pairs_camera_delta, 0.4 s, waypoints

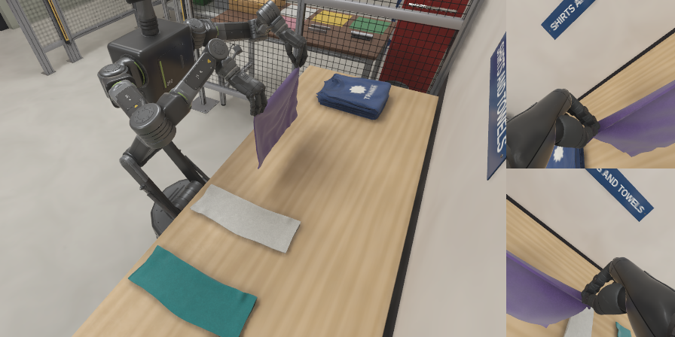R 16 -199 1023, 19 75 63, 87 18 -47, 0, tips 16 42 125, 21 48 125, 8 51 125, -12 47 121, -27 49 109. L 179 -425 1241, 19 75 64, -87 -17 46, 0, tips 14 -43 124, 21 -48 125, 4 -56 128, -12 -47 121, -27 -49 110. Base. Camera 1761, 0 -69 -72

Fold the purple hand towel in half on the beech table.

R: position x=+0 y=+0 z=+0 rotation rx=+0.0 ry=-0.1 rz=+0.0 thumb thumb_x=+6 thumb_y=+45 thumb_z=-28 index index_x=-3 index_y=-24 index_z=-13 middle middle_x=-3 middle_y=-12 middle_z=-7 ring ring_x=+0 ring_y=+0 ring_z=+0 little little_x=+0 little_y=+1 little_z=+0 | L: position x=+0 y=+0 z=+0 rotation rx=+0.0 ry=+0.0 rz=-0.1 grip=+1 thumb thumb_x=+8 thumb_y=-40 thumb_z=-25 index index_x=-3 index_y=+23 index_z=-13 middle middle_x=+1 middle_y=+20 middle_z=-11 ring ring_x=+0 ring_y=+0 ring_z=+0 little little_x=+0 little_y=+0 little_z=+0 | base forward=+0 left=+0 turn_left=+0.0
